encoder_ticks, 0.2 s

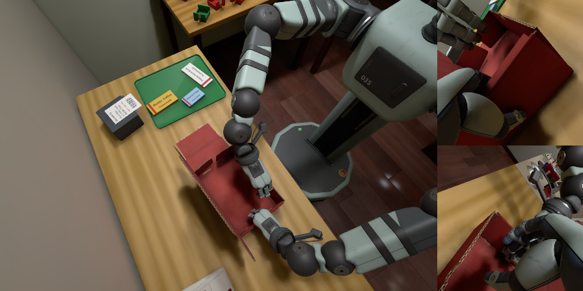R joints 105 19 68 72 33 -36 -103, 556 8 101, 0 9 -100, 6 99 9, 40, tips 13 13 105, 18 66 105, 4 65 105, -10 66 102. L joints 102 15 28 55 -20 -52 -82, 605 97 28, 3 -9 -100, -1 100 -9, 3, tips 13 -34 103, 18 -49 104, 3 -50 103, -10 -50 101. Torso joints 679. Base. Camera 731 77 759, -20 -33 -92, -82 57 -3
3240,2262,2818,2871,2429,1636,881,40,13,13,105,18,66,105,4,65,105,-10,66,102,3213,2222,2362,2669,1825,1459,1110,3,13,-34,103,18,-49,104,3,-50,103,-10,-50,101,679,0,0,2048

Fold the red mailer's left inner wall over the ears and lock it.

3235,2233,2827,2865,2419,1640,898,40,13,13,104,18,66,105,4,66,105,-10,67,102,3203,2218,2362,2663,1826,1456,1109,0,17,-63,85,17,-31,96,4,-41,100,-10,-46,100,679,0,0,2048
